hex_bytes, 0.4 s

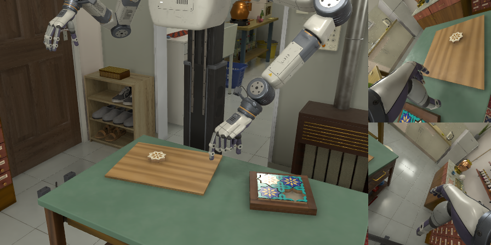R -468 303 1499, 0 100 0, -54 0 -84, 96, tips 15 -12 123, 21 106 124, 4 106 125, -13 107 122, -28 104 102. L 135 551 1065, 0 100 0, 91 0 42, 56, tips 15 1 124, 15 -95 125, 7 -44 74, -10 -40 66, -22 -39 60. Base. Camera 631, 0 39 92, 100 -1 0

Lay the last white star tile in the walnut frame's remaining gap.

800800800800800800000800800800800800800800800800800800800800800800B5E4EA82B7FC8006EE6B5800800800800800800800800800800800800800800800800800800
